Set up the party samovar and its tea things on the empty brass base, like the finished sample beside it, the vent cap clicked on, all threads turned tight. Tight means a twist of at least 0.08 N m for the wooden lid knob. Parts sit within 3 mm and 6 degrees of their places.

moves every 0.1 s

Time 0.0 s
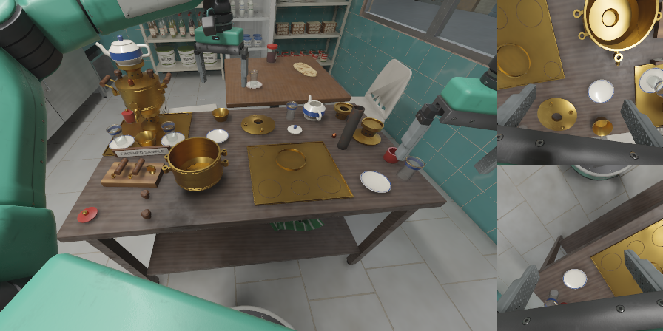C546 R581562309500600499404500526110e648519247 L484562391500600500404500527110e407521337 E515546

R500499499 L500499499
B503498501
B511492503
R500500500 L500500500 B522483506
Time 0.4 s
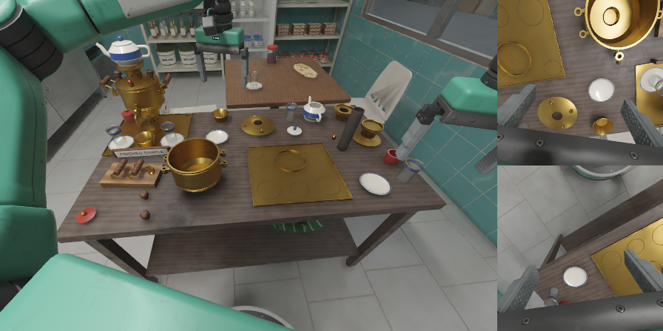C546 R581561310500600499404500526110e648519247 L484561391501600500404500527110e408521338 E515546

B533476509
B541470512
B546466513
B548465514
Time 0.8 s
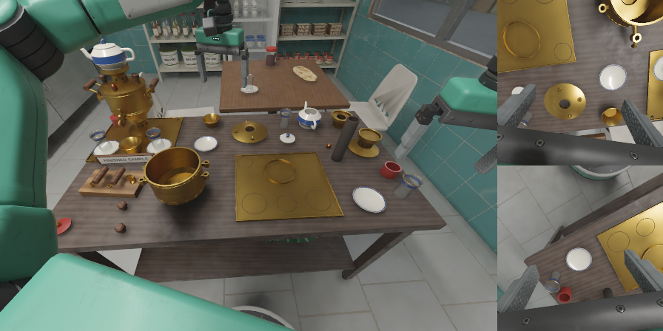C546 R581562309500600499404500526110e646519244 L484562391500600500404500527110e406521336 E515546

B549465514
B546466513
B540470511
B533476509
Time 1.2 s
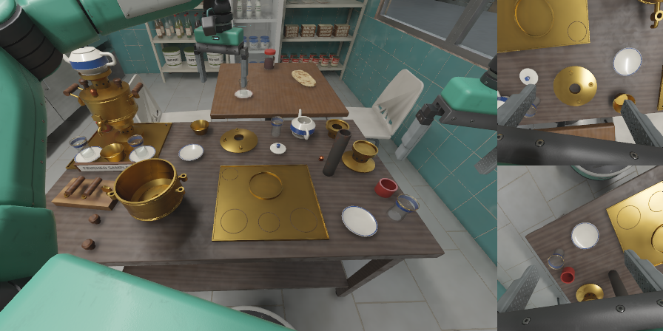C546 R581562309500600499404500526110e646519245 L483562390500600500404500527110e405521336 E515546

B523483507
B512491504
hold
hold
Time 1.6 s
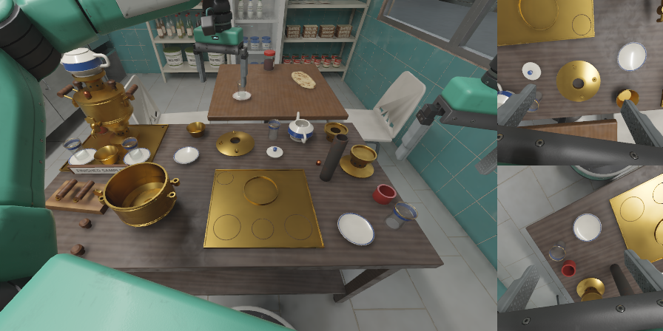C546 R581562309500600499404500526110e648519247 L483562390500600500404500527110e407521337 E515546

hold
hold
hold
hold
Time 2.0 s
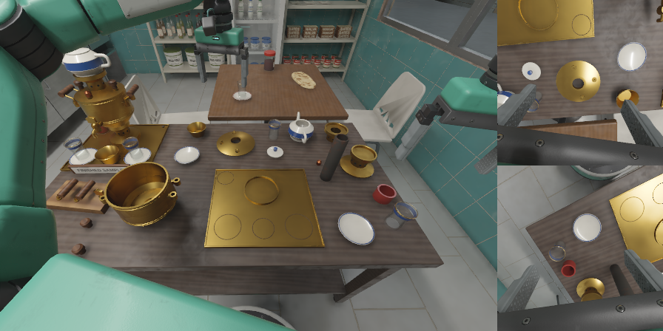C546 R581562309500600499404500526110e648519247 L484562391500600500404500527110e407521337 E515546

hold
hold
R503505503500501500500 L496504502500499500496
R507512508500502500494 L491510507500497500500
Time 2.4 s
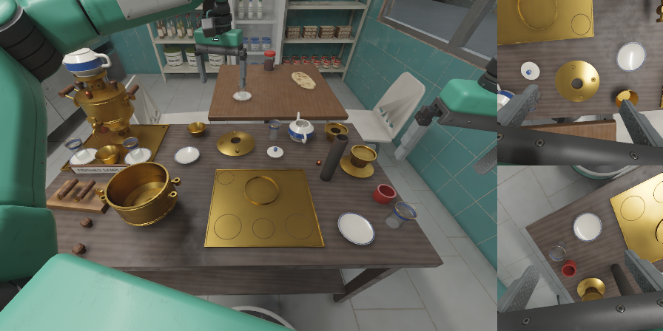C546 R582564310500600499404500527110e649520247 L483563392500600500403500526106e407521338 E515546

R513523515500505500500 L484518515500493500500
R518533521500507500493 L477526521500490500500
R523542527501508500500e504517507 L470534526500488500500
R526546530501509500494 L466538529500486500500
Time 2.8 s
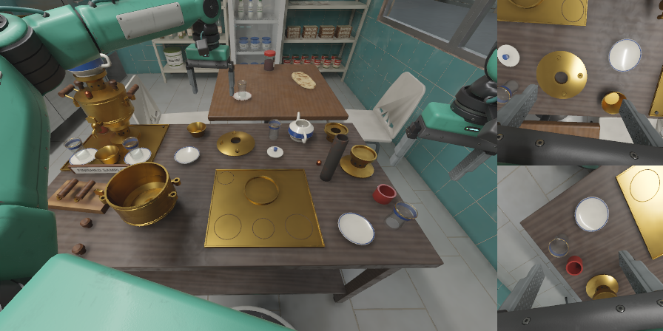C546 R591580321500600499407500537090e650526249 L472576402500600499401500510106e404528338 E515546

R527547531501510500500 L465539531501486500500e495519504
R528548531501510500489 L466539531501486500500e498517504
R528548531501509499500 L466538531501486500500
R527547531501509499500 L465539531500486500500
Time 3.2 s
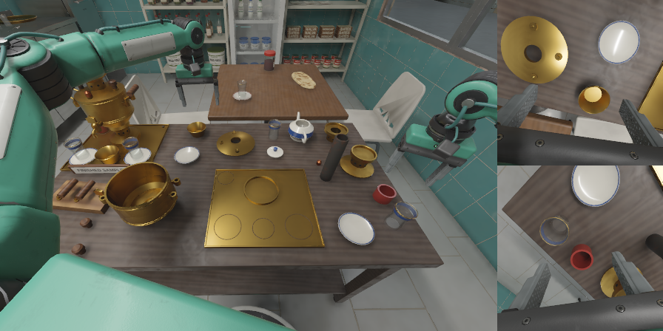C546 R603601334500600499414500551080e651535254 L457594416500600500401500488106e401536340 E515546

R523544527501508500500e496517518 L464540531500485500500
R518539521501507500500e496513515 L467539530501486500500
R510528512 L473537523501489501500
R504518504 L481533516501492501500
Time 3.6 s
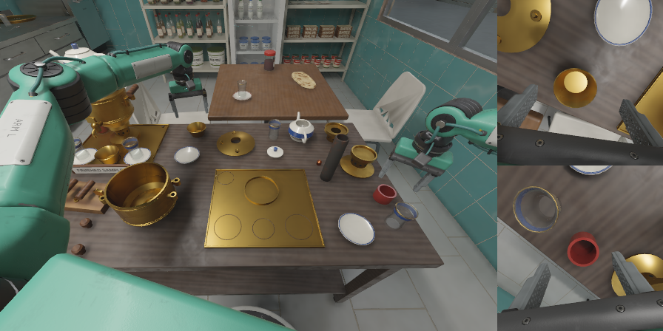C546 R610617342500600499418500557080e650541260 L444611428500600499405500470106e404546343 E515546

R501508500 L490524508501496500500
L497515502
L500507499
hold
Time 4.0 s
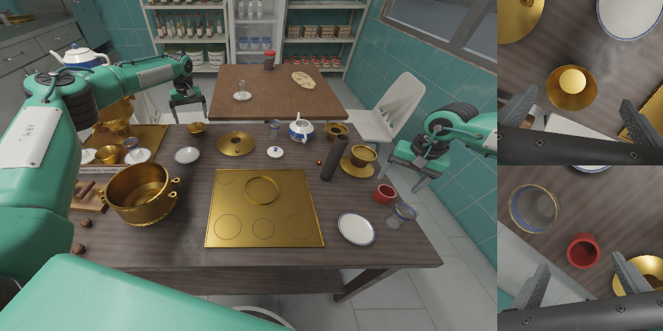C546 R610618342500600500418500557080e650542260 L442617430500600500405500468106e406551344 E515546

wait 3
R499498499 L500498498
hold
L500498498
hold
R500499499
hold
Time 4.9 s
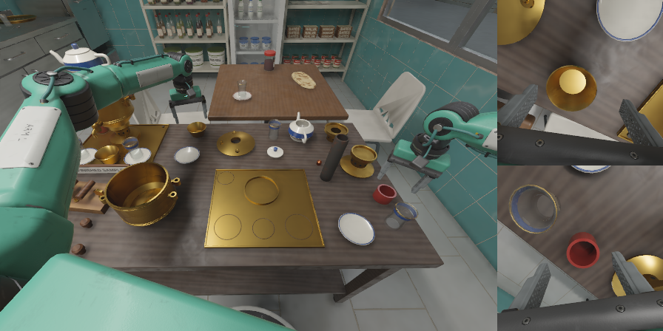C546 R610618342500600500418500557080e650542260 L442617430500600500405500468106e405550344 E515546

L500501500
L501505501
L502512504
L503519507e520510508
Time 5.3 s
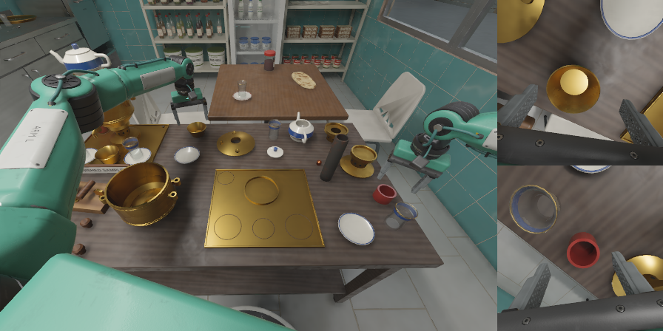C546 R610618342500600500418500557080e650542260 L443621431500600500405500468106e407552345 E515546

L504524507
L503523505
L501520502
L500514500
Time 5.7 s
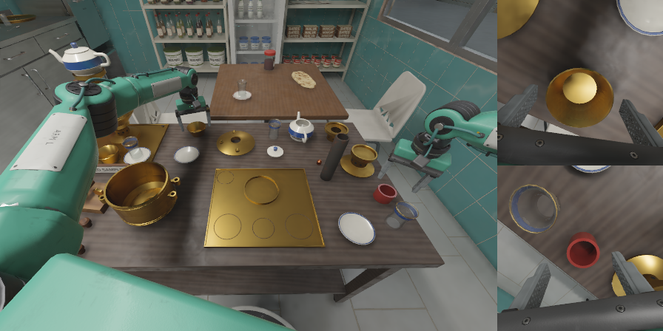C546 R610617342500600500418500557080e650542260 L444631434500600500405500468106e413557346 E515546

L500508498
hold
hold
hold
L500499499500500500466
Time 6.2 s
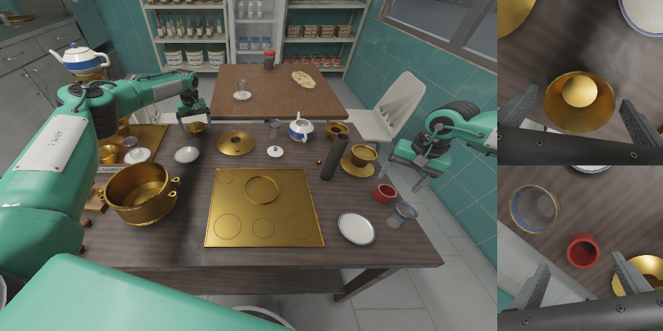C546 R610617342500600500418500557080e650542260 L444632433500600500405500468106e413558346 E515546

hold
hold
hold
hold
hold
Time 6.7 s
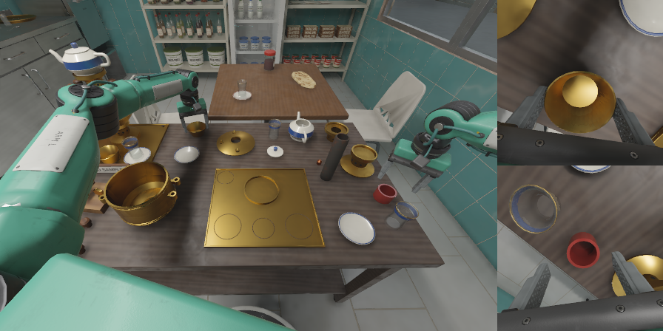C546 R610617342500600500418500557080e650542260 L444632434500600500405500468083e413558347 E515546

L499492499
L500483498
L503472495500501500500
L506464489500504500500
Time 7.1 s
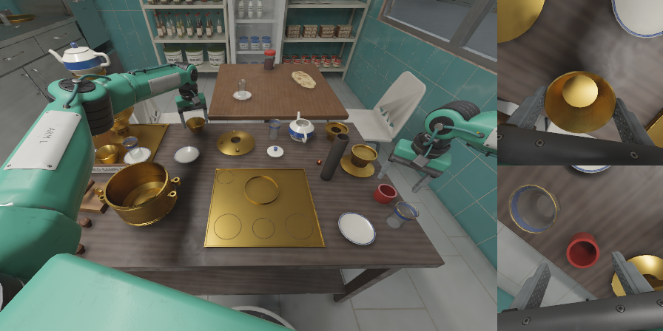C546 R610617342500600500418500557080e650542260 L445624432500600500405500469083e411555346 E515546

L514465476500509500500e483477493
L522473462500514500500e477479491
L529485451500518500500e476484489
L532495446499521500500
